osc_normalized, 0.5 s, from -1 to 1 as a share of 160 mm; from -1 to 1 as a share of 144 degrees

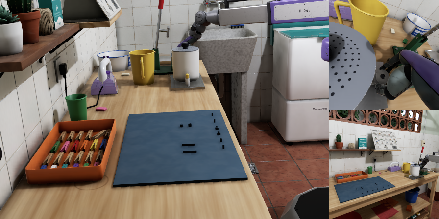R 434 -664 75, 13 28 -95, 50 -84 -18, 33, tips 14 22 122, 24 70 123, 6 72 122, -8 30 76, -18 31 68. Base. Camera 1528 1011 513, -47 -82 -32, -86 51 -6

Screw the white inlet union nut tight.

[0.011, 0.005, 0.003, -0.002, -0.001, 0.325, 0.30, 0.007, -0.006, 0.000, 0.001, -0.021, -0.001, 0.003, 0.019, 0.007, -0.006, 0.006, 0.012, -0.001, 0.012, 0.017, 0.000, 0.000, 0.000]
